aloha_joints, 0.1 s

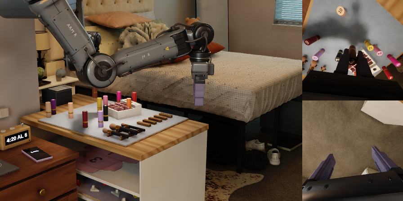R joints 24 -9 -33 83 18 -109 17, 500 7 1078, 0 0 -100, 0 100 0, 94. L joints 3 0 97 100 -23 -100 -86, 40 631 971, -1 0 -100, 20 98 0, 22. Torso joints 731. Base. Camera 423 -1424 1460, -5 96 -27, 100 5 0
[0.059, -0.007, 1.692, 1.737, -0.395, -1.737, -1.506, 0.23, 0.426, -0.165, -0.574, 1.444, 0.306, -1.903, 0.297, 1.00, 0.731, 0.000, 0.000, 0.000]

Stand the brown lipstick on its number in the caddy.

[0.057, 0.033, 1.554, 1.683, -0.346, -1.729, -1.373, 0.14, 0.425, -0.165, -0.573, 1.444, 0.306, -1.903, 0.296, 1.00, 0.731, 0.000, 0.000, 0.000]
